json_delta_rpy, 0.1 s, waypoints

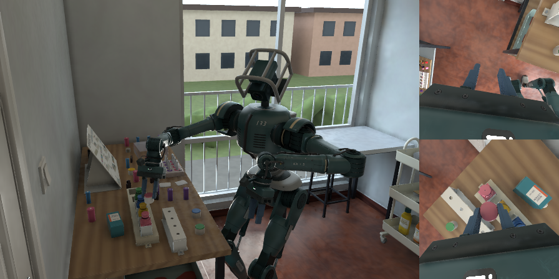R 621 -100 177, 33 23 -91, 57 -82 0, 36. L 446 325 197, 26 5 -97, -32 -94 -13, 40. Base. Camera 1285 1023 853, -63 -71 -32, -75 66 1

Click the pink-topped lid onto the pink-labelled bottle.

{"right": {"position": {"x": 11.5, "y": 12.2, "z": -3.6}, "rotation": {"roll": 0.6, "pitch": -0.7, "yaw": 0.2}, "grip": 0.23}, "left": {"position": {"x": 0.5, "y": -1.0, "z": 0.2}, "rotation": {"roll": 0.1, "pitch": 0.1, "yaw": -0.2}}, "base": {"forward": -0.1, "left": 0.0, "turn_left": 0.0}}
